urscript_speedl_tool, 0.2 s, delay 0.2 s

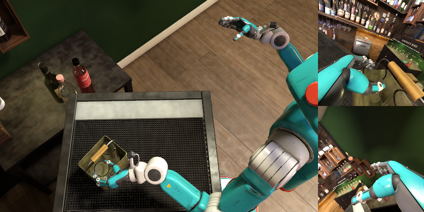R 214 697 627, -89 -10 -45, -44 -11 89, 63, tips 10 -8 81, 14 69 82, 3 70 83, -8 70 80, -19 69 68. L -168 831 228, -79 29 54, 55 -3 83, 35, tips 10 -6 82, 16 -51 83, 4 -51 82, -7 -27 38, -14 -27 34. Camera 965, 0 89 46, 100 0 0

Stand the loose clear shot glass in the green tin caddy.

speedl(in_tool([0.000, -0.001, 0.001, 0.00, 0.00, 0.00]), a=5) # right
rq_move(0) # right
set_thumb([0.000, 0.000, 0.000]) # right
set_index([0.000, 0.000, 0.000]) # right
set_middle([0.000, 0.000, 0.000]) # right
set_ring([0.000, 0.000, 0.000]) # right
set_little([0.000, 0.000, 0.000]) # right
speedl(in_tool([0.009, -0.003, 0.019, 0.02, -0.44, 0.03]), a=5) # left
rq_move(175) # left
set_thumb([0.009, 0.001, 0.000]) # left
set_index([0.000, 0.000, 0.000]) # left
set_middle([0.000, 0.000, 0.000]) # left
set_ring([0.000, -0.004, -0.005]) # left
set_little([-0.001, -0.005, 0.001]) # left
